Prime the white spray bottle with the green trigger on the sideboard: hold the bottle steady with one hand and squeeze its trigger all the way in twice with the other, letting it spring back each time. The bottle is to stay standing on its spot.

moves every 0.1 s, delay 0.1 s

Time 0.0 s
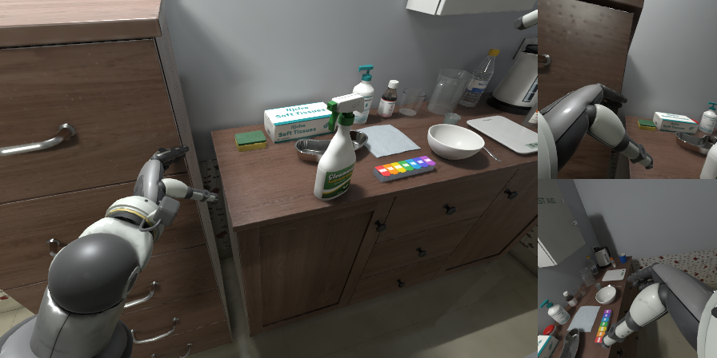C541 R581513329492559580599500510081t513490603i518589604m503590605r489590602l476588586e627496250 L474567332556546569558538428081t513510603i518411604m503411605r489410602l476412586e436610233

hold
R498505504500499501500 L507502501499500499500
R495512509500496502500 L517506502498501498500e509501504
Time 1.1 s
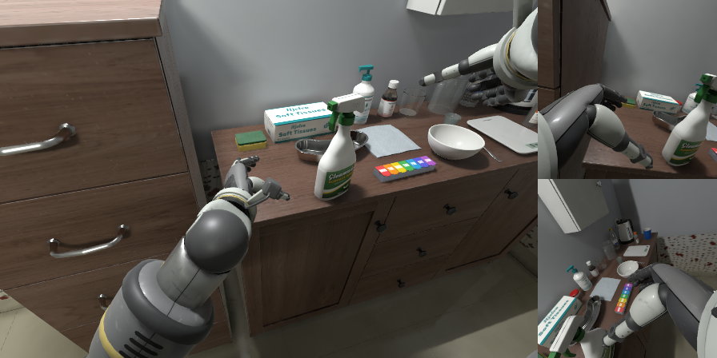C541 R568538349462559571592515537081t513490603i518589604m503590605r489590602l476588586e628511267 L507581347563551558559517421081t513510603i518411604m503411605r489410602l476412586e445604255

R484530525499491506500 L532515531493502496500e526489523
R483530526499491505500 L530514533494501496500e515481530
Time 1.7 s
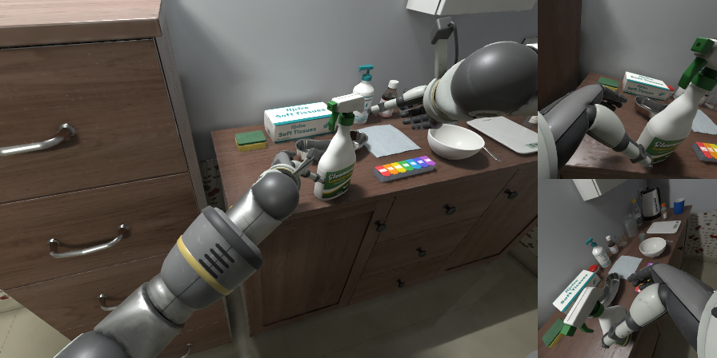C541 R557556364443556560581525553081t513490603i518589604m503590605r489590602l476588586e623509278 L525590366569553550557502418081t513510603i518411604m503411605r489410602l476412586e453590273

R493507508500497502500 L509506510e502488511
R497502503 Le501495504
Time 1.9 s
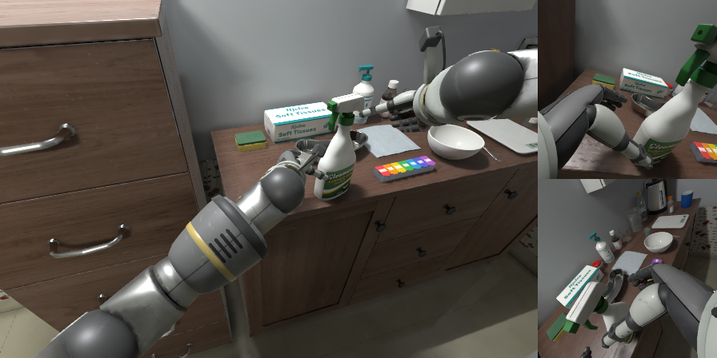C541 R555557366441555559579527555081t513490603i518589604m503590605r489590602l476588586e622508280 L527591369570553548557500418081t513510603i518411604m503411605r489410602l476412586e454587276

hold
hold
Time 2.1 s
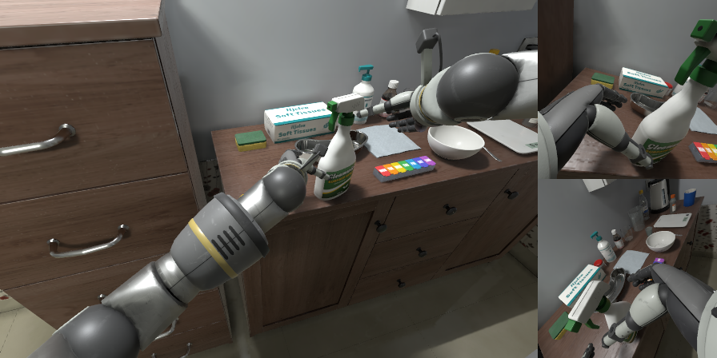C541 R555557366441555559579526555081t513490603i518589604m503590605r489590602l476588586e621508280 L527591369570553548557500418081t513510603i518411604m503411605r489410602l476412586e454587276

hold
hold
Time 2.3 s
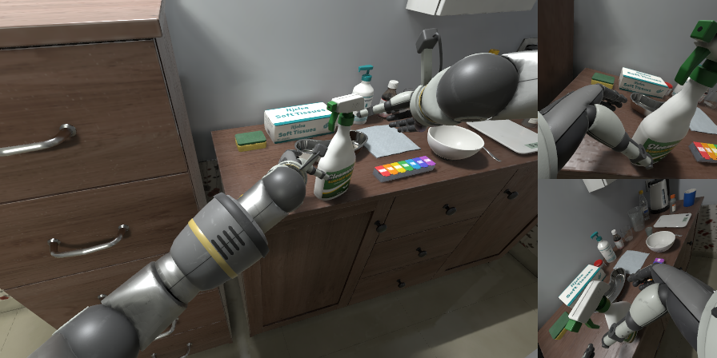C541 R555557366441555559579526555081t513490603i518589604m503590605r489590602l476588586e621508280 L527592369570553548557500418081t513510603i518411604m503411605r489410602l476412586e454587276

R496504505500501500500t500502501i500498501m500498500r500498500l500499501 L513509509499501500500t500498501i500502501m500502500r500502500l500501501e507490510
R491509510499502500500t500503501m500499500r500497500l500498501 L525518518499503500500t500495501i500505501m500506500r500506500l500504502e516480518
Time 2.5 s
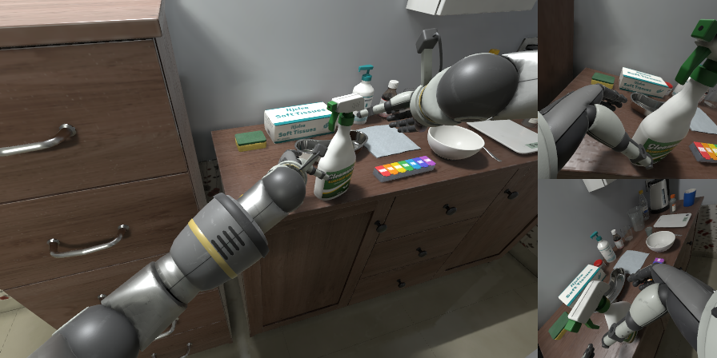C541 R555558367441555559579526555081t513490603i518589604m503589605r489589602l476588586e620507282 L530593371570553548556500417081t513510603i518411604m503411605r489410602l476412586e455586278

R487513515499502500500t500514503i500493502m500496501r500497500 L530522522t500492501i500508501m500509500r500509500l500506503e524476518
R485514515500502500500t500501500i500498500m500498500 L528521519t500490500i500510500m500510500r500510500l500507504e529476515
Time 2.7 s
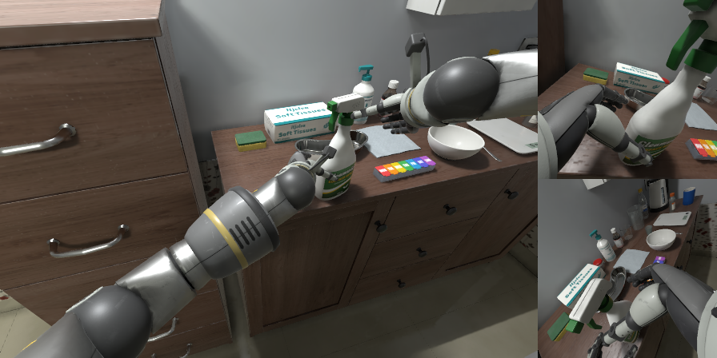C541 R552561370442556560580527553080t513494605i518586605m503588605r490587602l476586587e616504286 L536598375571553546555499416076t513505604i518417606m503416605r490416602l477416588e460580281

R485514515 L523515514t500490500i500510500m500510500r500510500e527480511
R486514515500501500500l500499500 L515511510t500489500i500510500m500511500r500510500l500506503e520485507
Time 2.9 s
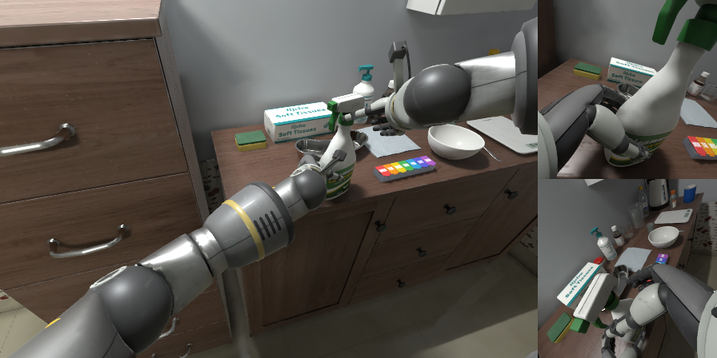C541 R548564373443556560581527552078t513495605i518584605m503586605r490586602l476586587e611502292 L542602379571553546555500416063t513498604i518424605m503423605r490422602l477420590e466576284

R487513513 L507507505t500489500i500510500m500511500r500511500l500507502e511492503
R490509510i500501500l500501500 Lt500489500i500510500m500511500r500511500l500509501
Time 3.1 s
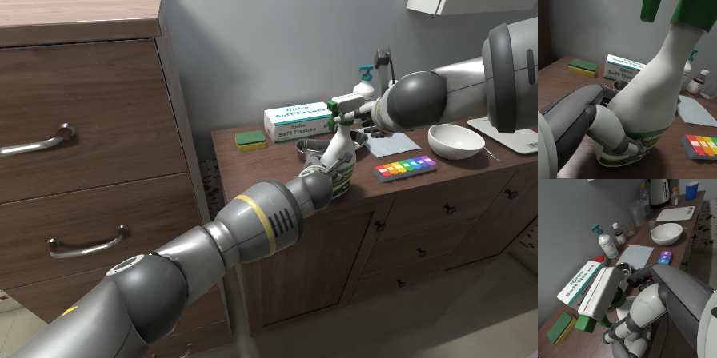C541 R546567376443556561581527552081t513493604i518585605m503586605r490586602l476585587e607502296 L543603380571553546555500416053t513495604i518429605m503429605r490429602l477425592e469574285

R493506507l500501500 Li500502500m500499500r500503500l500506500
R495505505 L501500500t501477497i500507499m500502499r500502500
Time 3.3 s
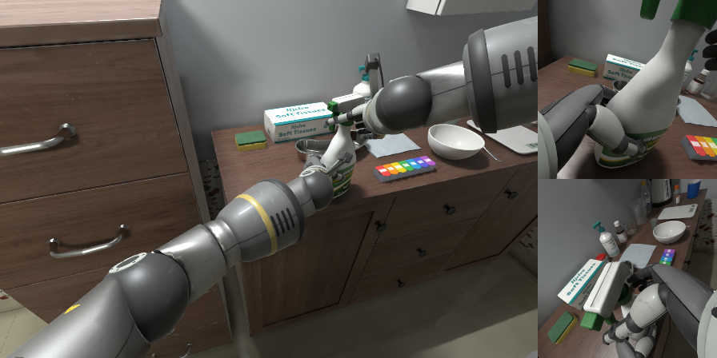C541 R544568378443556561581527552081t513492604i518586605m503586605r490586602l476586587e604502298 L543603380571553546555500416052t513495605i518430606m503430606r489431602l477430592e469574285

R497503503 Lt502465492i499514498m500505498r500503499
Li499516498m500508498
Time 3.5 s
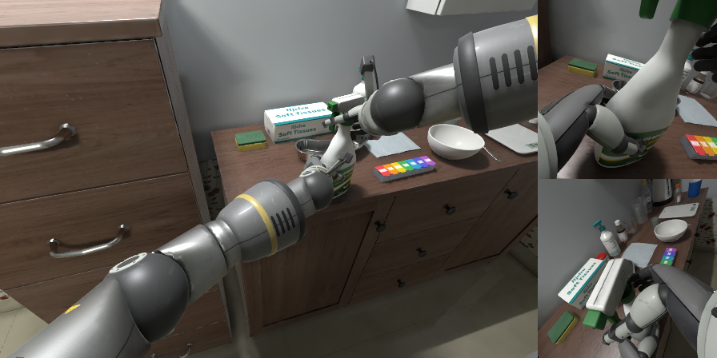C541 R543569379443556560581527552081t513492604i518586605m503586605r490586602l476586587e603502299 L543603380571553546555500416051t513492604i518429605m503429605r489430602l477431592e469574285

Lt502465491i500519497m500511498l500501500
Lr501505500l500503500
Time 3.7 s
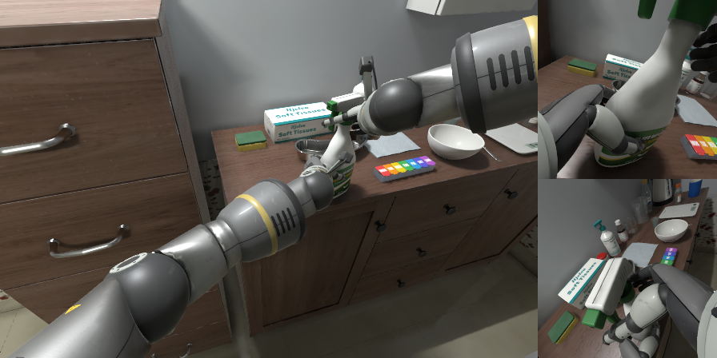C541 R543569379443556561581527552081t513492604i518586605m503586605r490586602l476586587e603502299 L543603380571553546555500416050t513492604i517429605m503429605r489429602l477431592e469574285

Rt500504501i500497501m500498500r500498500
Rt500508501i500493501m500495500r500495500l500498501
Rt500511500i500490500m500492500r500492500l500495502
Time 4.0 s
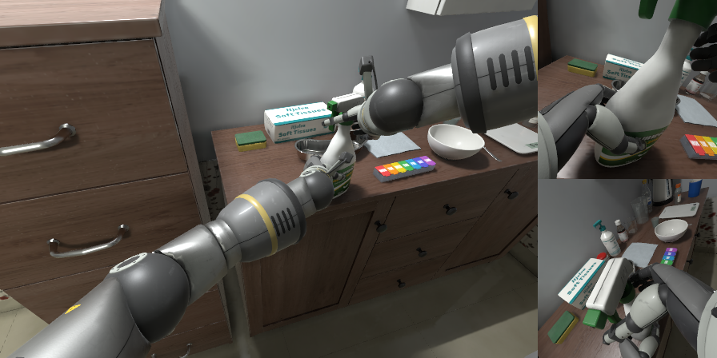C541 R543569379443556561581527552078t513494604i518585605m503585605r490585602l476586587e603502299 L543603380571553546555500416050t513492605i518429605m503429605r490430602l477433591e469574285

Rt500511500i500489500m500490500r500490500l500493503
Rt500510500i500491500m500489500r500490500
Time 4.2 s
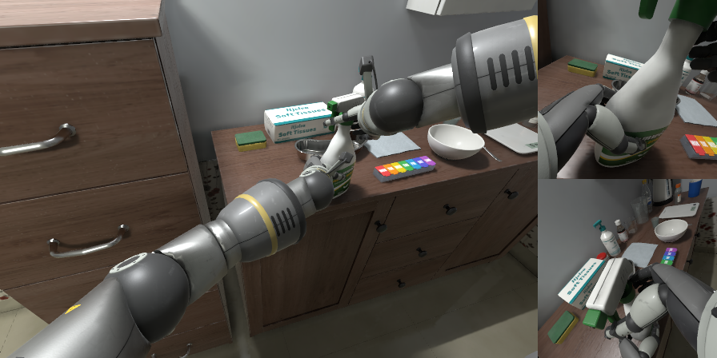C541 R543569379443556561581527552064t513502605i518577606m503580605r490580602l476582589e603502299 L543603380571553546555500416050t513492605i518429605m503429605r490430602l477433591e469574285

Rt500502500i500501500m500496500l501494503
Rt501518499i500493500r500498500l501495502
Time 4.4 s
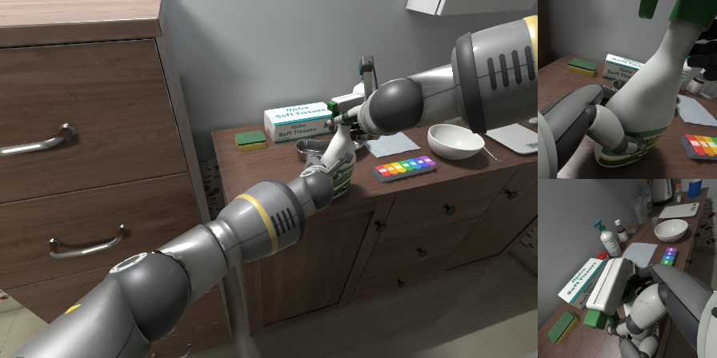C541 R543569379443556561581527552061t512502604i518575606m503577605r490574602l476579590e603502299 L543603380571553546555500416050t513492605i518429605m503429605r490430602l477433591e469574285

Rt502536494i499485499m500493499r500497500
Rt504547488i499477498m500488499r500495500
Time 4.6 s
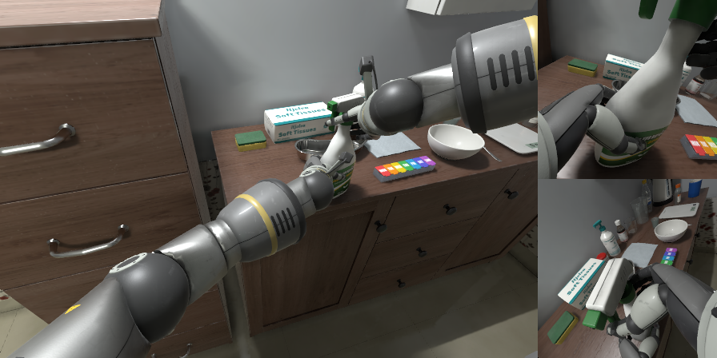C541 R543569379443556561581527552059t512505604i518575606m503578605r489574602l477575592e603502299 L543603380571553546555500416050t513492605i518429605m503429605r490430602l477433591e469574285

Rt504540488i499477497m500487498r500493500
Rt505537486i500472494m500480497r500492500l500497500
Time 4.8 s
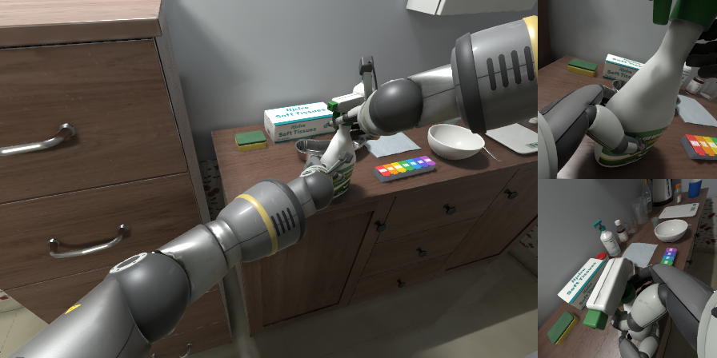C541 R543569379443556561581526552047t512515604i517573605m504576605r489573602l477574592e603502299 L543603380571553546555500416050t513492605i518429605m503429605r490430602l477433591e469574285

Rt505537485i500471494m500480497l500494500
Rt506537485r500492499l500493500
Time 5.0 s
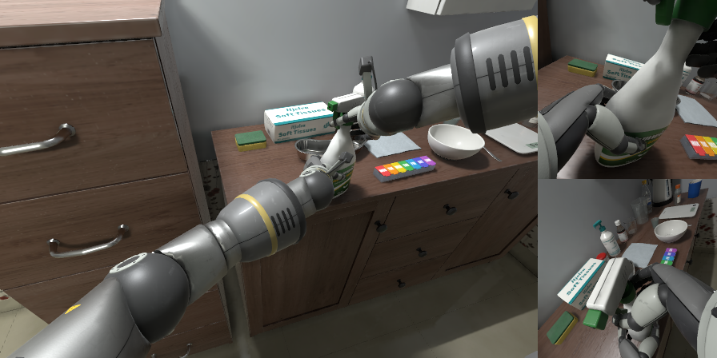C541 R543569379444556561582526552046t511515604i517571605m504575605r489572602l477572592e603502299 L543603380571553546555500416050t513492605i518430605m503429605r490430602l477433591e469574285

Rt505529491i500479497m500486498r500494500l500497500
Rt502510499i500493500m500495500r500498500l500502500
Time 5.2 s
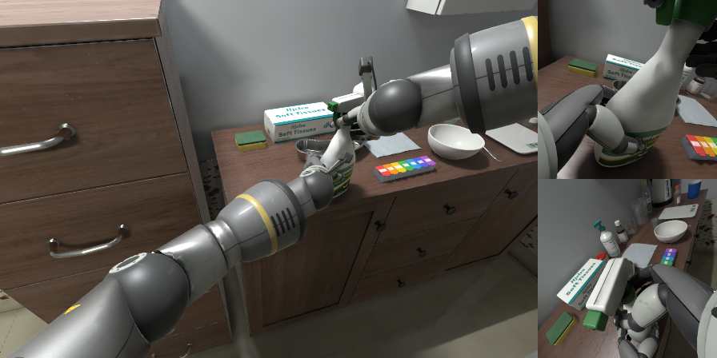C541 R543570379444556561582526552045t510515604i517571605m504574605r489572602l477567592e603502299 L543603380571553546555500416050t513492605i518430605m503429605r490430602l477433591e469574285

Rt501500500i500501500m500501500r500501500l500505500
Ri500501500m500501500r500502500
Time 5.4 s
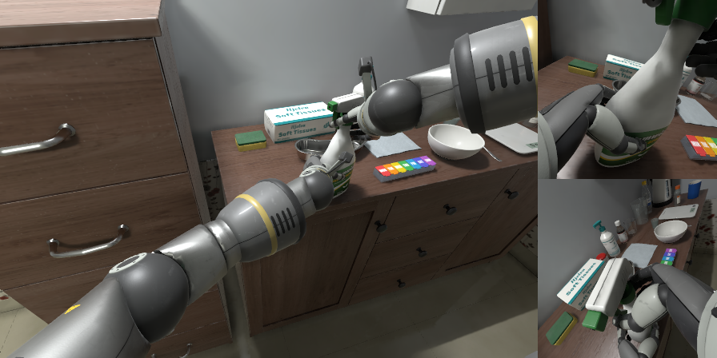C541 R543569379444556561582526552052t510510605i518573605m504576605r489573602l477570592e603502299 L543603380571553546555500416050t513492605i518430605m503429605r490430602l477433591e469574285

Rt501503500i500499500m500501500
Rt501506500i500499500r500501500l500502500
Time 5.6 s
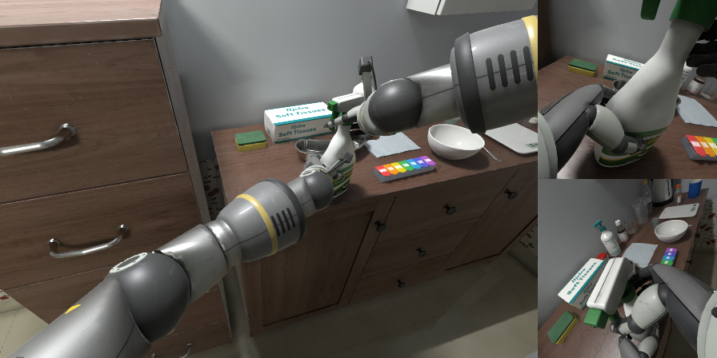C541 R543569379443556561581527552059t510506604i518576605m504579605r489575602l477572592e603502299 L543603380571553546555500416050t513492605i518429605m503429605r490430602l477433591e469573285

Rt501505500i499500500m500501500r500502500l500504500
Rt502501500i500504500m500505500r500507500l500506498
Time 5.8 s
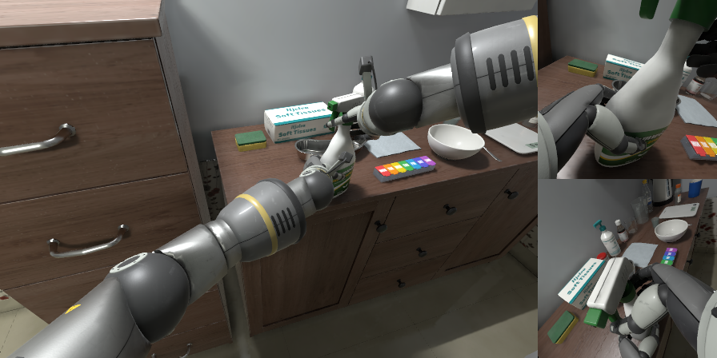C541 R543569379443556560581527552059t510506604i517576605m504579605r489575602l477575592e603502299 L543603380571553546555500416050t513492605i518429605m503429605r490430602l477433591e469573285

Rt503494500i500508500m499509500r500511500l500508497
Rt504489500i501511500m499511500r500510500l500509496
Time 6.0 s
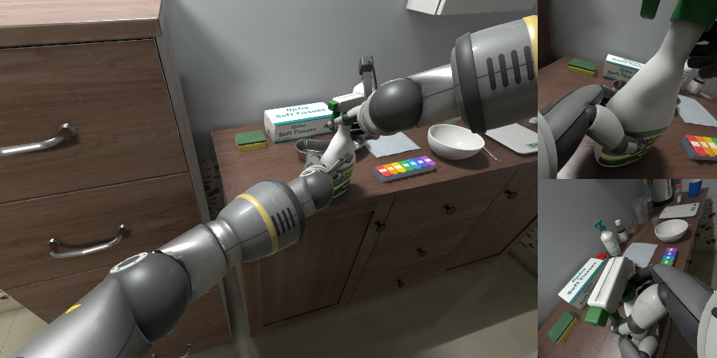C541 R543569379443556561581527552065t511504604i517581605m504584605r489582602l477577591e603502299 L543603380571553546555500416050t513492605i518429605m503429605r490430602l477433591e469573285

Rt504489500i500506500m500505500r500505500l499506497
Rt501495500i500500501m501500500r500499500
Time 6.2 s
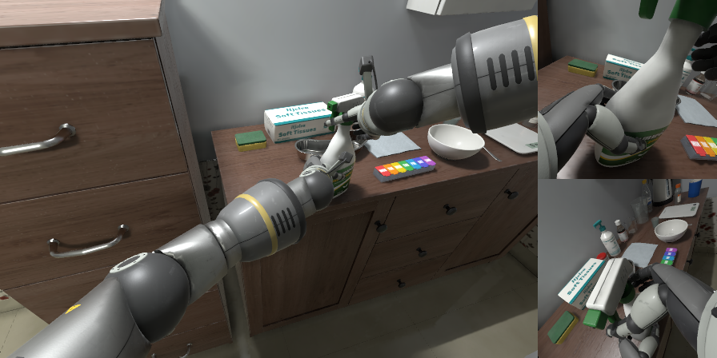C541 R543569379443556561581527552080t513496604i518588605m503590605r489587602l477582589e603502299 L543603380571553546555500416050t513492605i518429605m503429605r490430602l477433591e469573285

Rt499500500i500496501m500497500
Rt499502500i500496500m500497500r500497500l500501500
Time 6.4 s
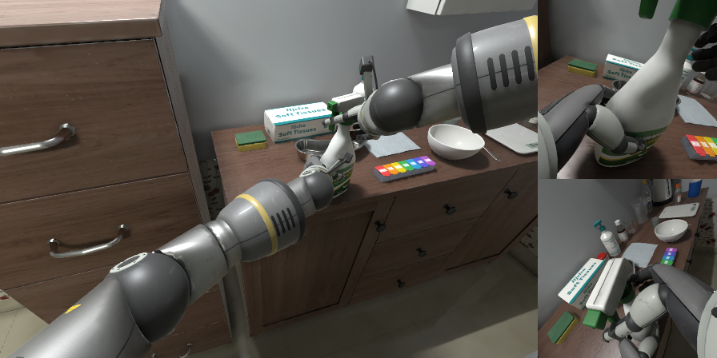C541 R543569379443556561581527552079t513495604i517585606m504588605r489585602l477581589e603502299 L543603380571553546555500416050t513492605i518429605m503429605r490430602l477433591e469573285

Ri500497500m500497500r500497500
Rt500501500m500497500
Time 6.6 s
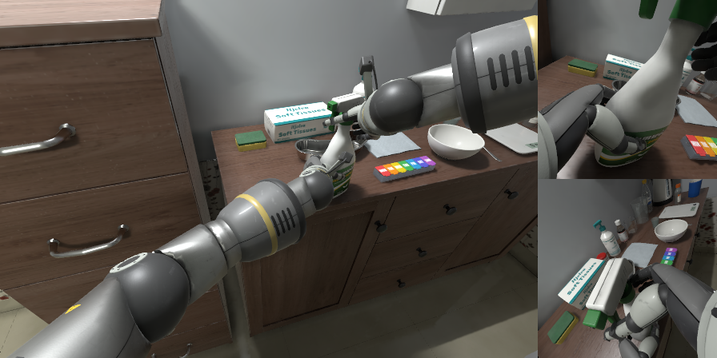C541 R543569379443556561581527552076t513496604i517582605m503586605r489583602l477582589e603502299 L543603380571553546555500416050t513492605i518429605m503429605r490430602l477433591e469573285

Rm500497500
Rm500497500
Rm500497500
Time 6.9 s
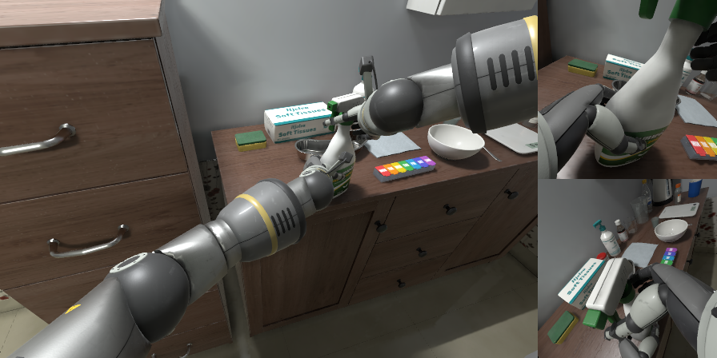C541 R543569379443556561581527552073t513497604i517582606m504583605r489582602l477582589e603502299 L543603380571553546555500416050t513492605i518429605m503429605r490430602l477433591e469573285

Lt501465491m501511498l501501500
Rm500499500
Rt500502500i500499500m500498500r500498500
Rt500505500i500496500m500495500r500495500l500497501
Rt500508500i500492500m500492500r500492500l500494502
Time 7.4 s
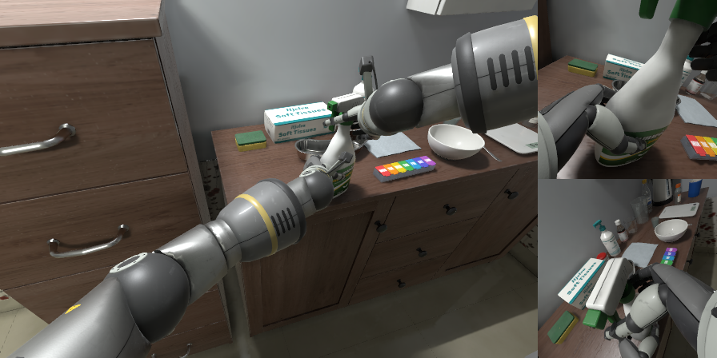C541 R543569379443556561581527552070t513498605i517581606m504581605r489581602l477582589e603502299 L543603380571553546555500416050t513492605i518429605m504429605r490430602l477433591e469573285

Rt500510500i500490500m500490500r500490500l500492502
Rt500504500i500490500m500501500r500489500l500492502
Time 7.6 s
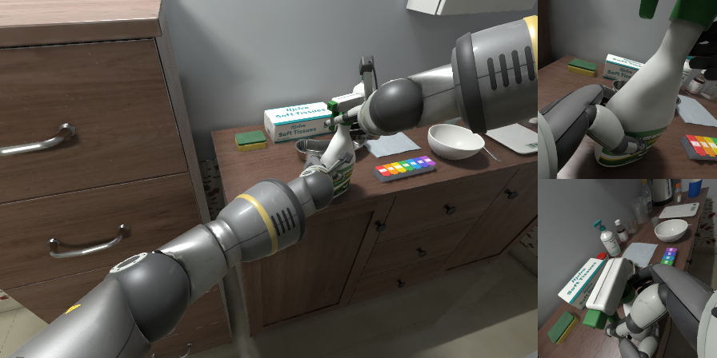C541 R543569379443556561581527552062t513502605i517576606m504577605r489576602l477577590e603502299 L543603380571553546555500416050t513492605i518429605m504429605r490430602l477433591e469573285

Rt500508500i500498500m500498500r500498500l500497501
Rt501526498i500491500m500493499r500498500
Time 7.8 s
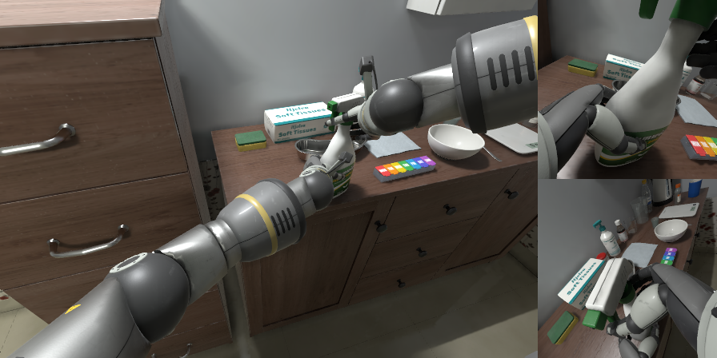C541 R543569379443556561581527552061t513502604i517574606m504577605r489572602l477572592e603502299 L543603380571553546555500416050t513492605i518429605m504429605r490430602l477433591e469574285

Rt503542492i500482499m500488499r501496500
Rt503544489i500478498m500486499r501494500
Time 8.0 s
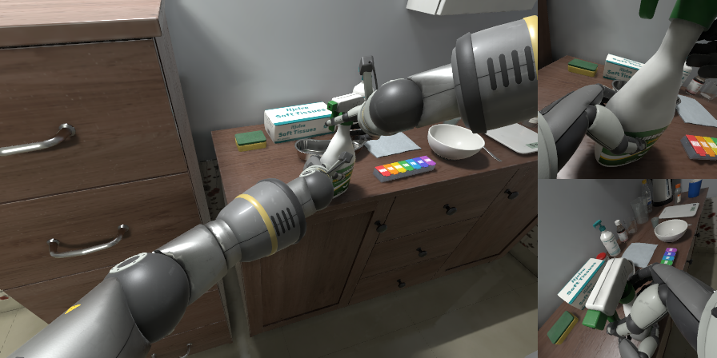C541 R543569379443556561581527552055t512507605i517574606m504577605r489572602l477573592e603502299 L543603380571553546555500416050t513492605i518429605m504429605r490430602l477433591e469573285

Rt504538487i500473495m500480497r501492499
Rt504536486i500472494m500479496r500492499l500496500
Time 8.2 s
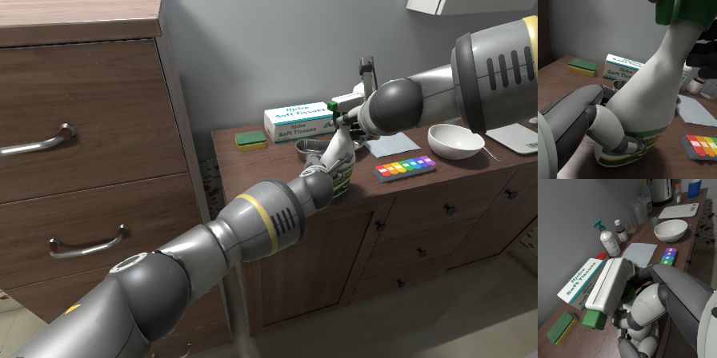C541 R543569379444556561582526551046t512515605i518572606m504575605r490572602l477573592e603502299 L543603380571553546555500416050t513492605i518429605m504429605r490430602l477433591e469573285

Rt505536486r500492499l500493500
Rr500492500
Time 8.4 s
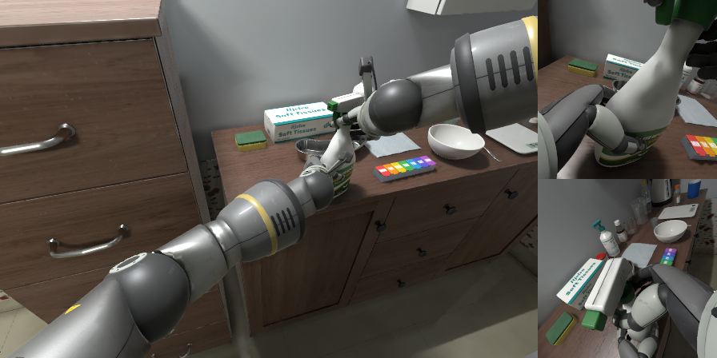C541 R543570379444556561582526551045t511515604i518570605m504574605r490570602l477569592e603502299 L543603380571553546555500416050t513492605i518429605m504429605r490430602l477433591e469574285

R499498499t505529491i499480497m500485498r500494500l500498500
Rt502510499i500493500m500495500r500498500l500502500
Rt500499500i500501500m500501500r500501500l500504500
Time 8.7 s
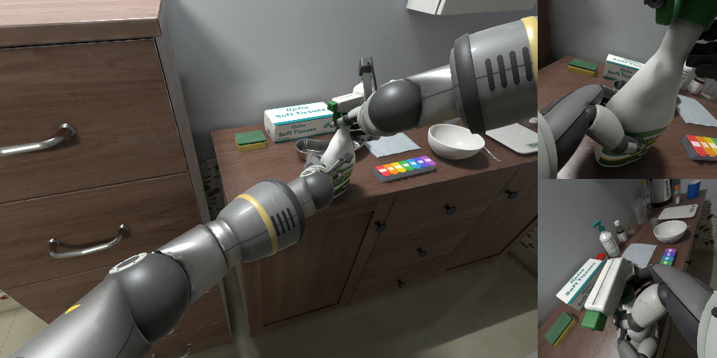C541 R543570379444556561582526551046t511514604i518571605m504574605r489570602l477567592e603502299 L543603380571553546555500416050t513492605i518429605m504429605r490430602l477433591e469574285

hold
Ri500499500m500499500r500501500l500503500
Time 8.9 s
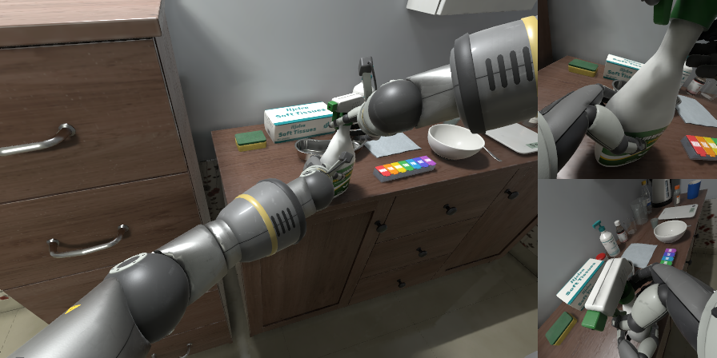C541 R543569379444556561582526552056t510507604i518574605m504577605r489572602l477569592e603502299 L543603380571553546555500416050t513492605i518429605m504429605r490430602l477433591e469573285

Rt501506500i500498500m500499500
Rt501505500i501500500m500501500r500502500l500504500 Li499519498m500510499l499501500
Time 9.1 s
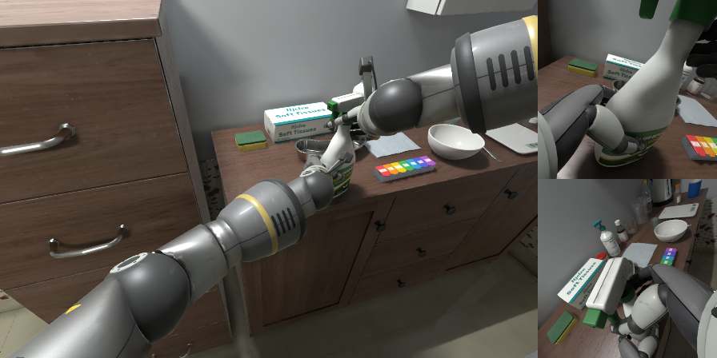C541 R543569379443556561581527552059t510506604i518575605m504578605r489573602l477571592e603502299 L543603380571553546555500416050t513492605i518429605m504429605r490430602l477433591e469573285

Rt502500500i500503500m500504500r500506500l501504500
Rt503494500i500507500m500508500r501509500l501506498
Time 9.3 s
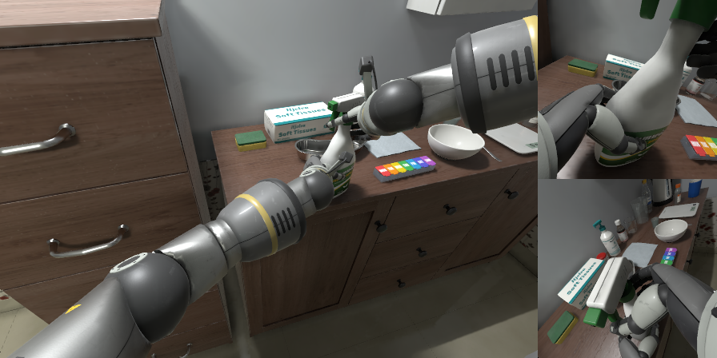C541 R543569379443556561581527552061t510505604i518577605m504580605r489575602l477575592e603502299 L543603380571553546555500416050t513492605i518429605m504429605r490429602l477433591e469573285

Rt504490500i500508500m499512500r501511500l500509497
Rt504490500i500507500m499506500r500506500l499507497
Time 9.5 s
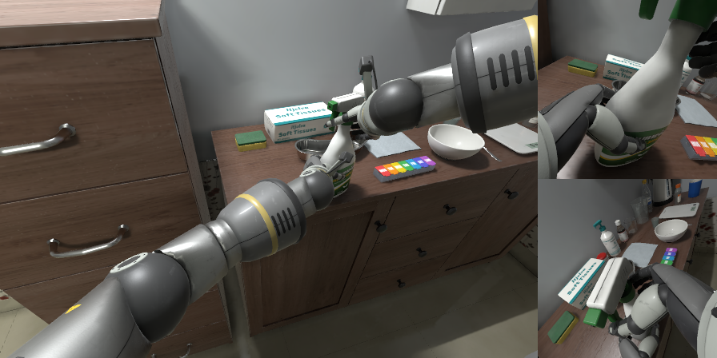C541 R543569379443556561581527552072t512500604i518583605m504587605r490582602l478577591e603502299 L543603380571553546555500416050t513492605i517429605m504429605r490429602l476433591e469573285

Rt501495500i500501500m500501500r500501500
Rt499500500i500498500m500497500r500498500
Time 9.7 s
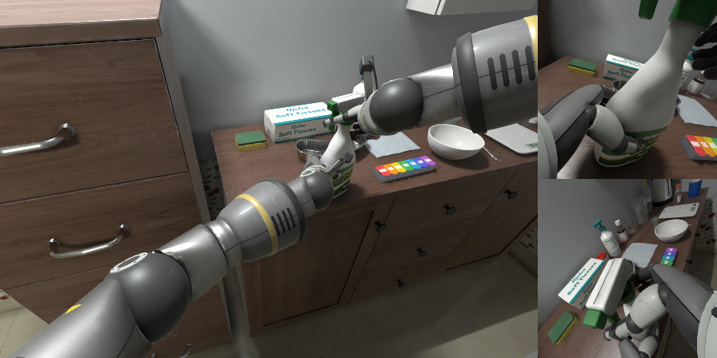C541 R543569379443556561581527552080t514495604i518586605m503589605r490584602l477580590e603502299 L543603380571553546555500416050t513492605i517429605m504429605r490429602l476433591e469573285

Rt499502500i500497500m500496500r500498500
Ri500498500
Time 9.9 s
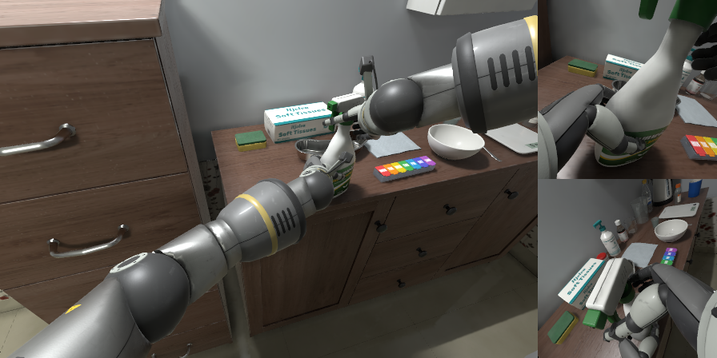C541 R543569379443556561581527552076t513496604i518583605m503586605r490583602l477580590e603502299 L543603380571553546555500416050t513492605i517429605m504429605r490429602l476433591e469573285

Rt500501500m500497500
Rm500497500
R501499499t500498500i500502500m500500501r500502500l500504498 Lt500474495i500515499m500508499r500504499l501501500
R504496496t500494499i500505499m500504500r500505500l500506497 Lt500491500i500505500m500503500r500501500l501500500
